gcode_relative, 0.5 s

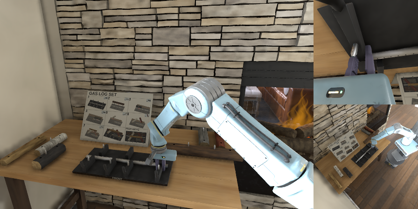R 631 -152 30, 0 1 -100, 93 36 0, 16. Base. Camera 189 520 615, 52 -78 -33, -84 -55 -2

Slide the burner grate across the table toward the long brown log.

G91 G1 X-19.9 Y-7.7 Z0.7 A-0.2 B0.0 C-0.1 S0.0
